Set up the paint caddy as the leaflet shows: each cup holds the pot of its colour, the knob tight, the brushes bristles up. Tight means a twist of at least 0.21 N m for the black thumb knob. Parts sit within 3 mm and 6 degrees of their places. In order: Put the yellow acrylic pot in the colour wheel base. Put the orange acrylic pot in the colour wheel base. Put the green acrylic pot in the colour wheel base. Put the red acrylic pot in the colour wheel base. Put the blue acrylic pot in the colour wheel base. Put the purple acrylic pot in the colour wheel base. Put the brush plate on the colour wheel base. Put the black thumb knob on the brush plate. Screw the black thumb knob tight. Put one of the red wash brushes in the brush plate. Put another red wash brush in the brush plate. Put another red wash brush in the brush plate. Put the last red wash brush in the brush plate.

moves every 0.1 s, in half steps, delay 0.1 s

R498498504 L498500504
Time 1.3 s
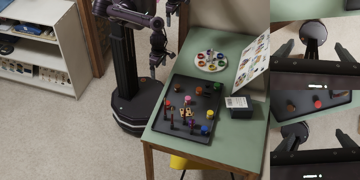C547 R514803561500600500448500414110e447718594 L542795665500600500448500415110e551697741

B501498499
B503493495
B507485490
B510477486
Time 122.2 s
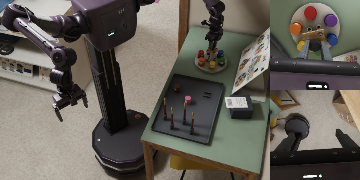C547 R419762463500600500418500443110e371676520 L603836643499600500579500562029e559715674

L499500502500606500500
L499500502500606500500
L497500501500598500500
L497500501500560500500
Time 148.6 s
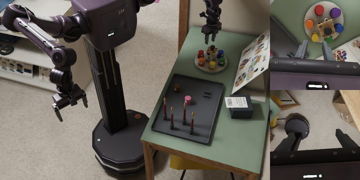C547 R418762463500600500418500443110e371677520 L594816632500600501586500550039e552706678

L451522441499462502500
L450528438499462502500
L451530436500462500500
L449528436502462501495
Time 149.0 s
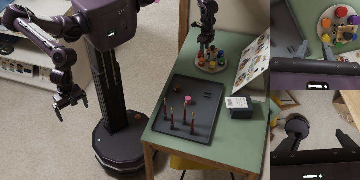C547 R419762463500600500418500443110e371677520 L584821619499600501568500573039e556712676

L450524434501462503500
L450520432501462503500
L448514431503462503500
L449508429503464503500
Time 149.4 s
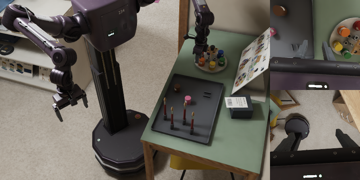C547 R419762463500600500418500443110e371677520 L573826603497600502544500590039e563724669

L451504430500464504500
L451500430500462506500
L450494434501462507500e517548442
L449490436501464507500e516536440
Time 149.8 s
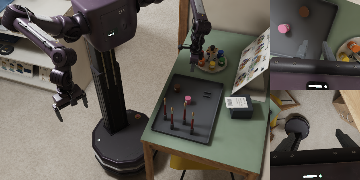C547 R419762463500600500418500443110e371677520 L562827587492600501517501599036e568737659

L449488436501464507495e516524440
L449486436501462509500e514516439
L451484436499462508500e512508444
L451486436499464508500e511504446
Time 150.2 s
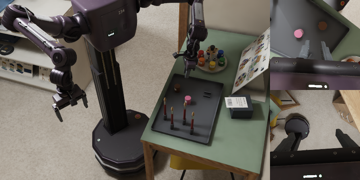C547 R419762463500600500418500443110e370677520 L552824572486599498488500599029e571742646

L451486436496464509500e510498446
L452486437496462509500e508494445
L451486436497462507500e507492442
L451486434497464507500e503498445
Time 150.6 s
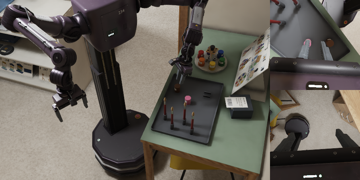C547 R418762463500600500418500443110e370677520 L541822558481598492461500592029e573742634

L453486435495464507500e498508447
L452488437495464507500
L454488438493464506500
L457490441493466506500
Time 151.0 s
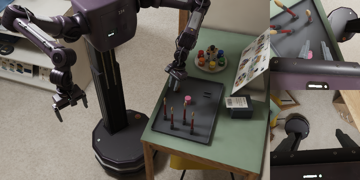C547 R418762463500600500418500443110e370677520 L530819543480597484437500578029e573743623

L463494452495472507500
L473498465496480505500
L483500478497488501500
L489502489497492501500
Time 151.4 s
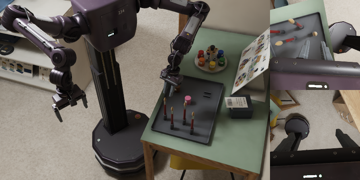C547 R418762463500600500418500443110e370677520 L523818533480595477424500564029e571747614

L495502496
hold
hold
hold
hold
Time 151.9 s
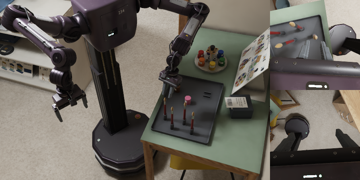C547 R418762463500600500418500443110e370677520 L522819531481595475422500562029e571747613

hold
L502498505
hold
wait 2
L496516498
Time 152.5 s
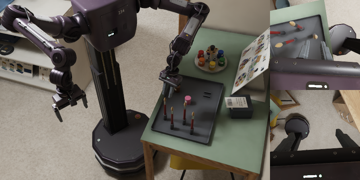C547 R418762463500600500418500443110e370677520 L522819532481595475422500562029e571747613

L492534492501502498500
L489548489
L490554487500500500500
L490544492
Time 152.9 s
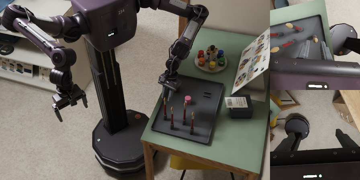C547 R418762463500600500418500443110e370677520 L521825530481595476423500563029e569750611

L494528498
L497512501
L498502504
hold
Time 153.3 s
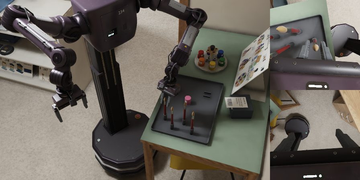C547 R418762463500600500418500443110e370677520 L520833528481595476422500563029e567754609

L501498503500500500495
hold
hold
hold
L501498503500500500495
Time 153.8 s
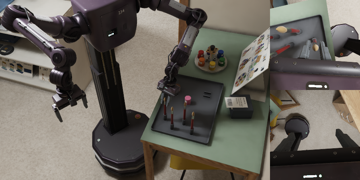C547 R418762463500600500418500443110e370677520 L520833528481595476422500563024e567754609

hold
L499498502498500499495
hold
L500500504500500500496
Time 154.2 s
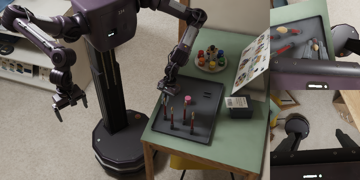C547 R418762463500600500418500443110e370677520 L520832528481595476422501563015e567754609

hold
L501500503500500500496
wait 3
L501484503e504488495
L501464503
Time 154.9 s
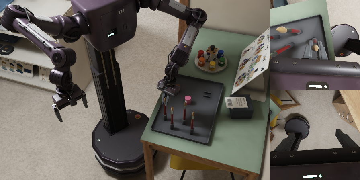C547 R418762463500600500418500443110e370677520 L520832528481595476422500563012e567754609

L500448504
L500440504
L504444506500498500500
L512452512
